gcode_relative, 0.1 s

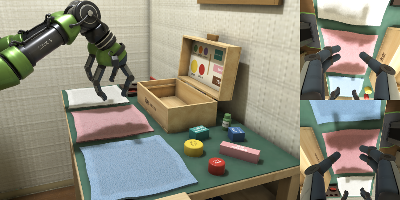R 463 -81 131, 1 0 -100, -100 0 -1, 45, tips 0 -32 145, 12 30 147, -12 30 147. L 462 91 132, 0 0 -100, 100 0 0, 45, tips 0 32 145, 12 -30 147, -12 -30 147. Base. Camera 299 -868 397, 32 89 -34, 94 -34 0

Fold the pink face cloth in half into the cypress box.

T1 G91 G1 X0.0 Y0.0 Z0.0 A0.0 B0.0 C0.0 S45.5
T2 G91 G1 X0.0 Y0.0 Z0.0 A0.0 B0.0 C0.0 S45.2
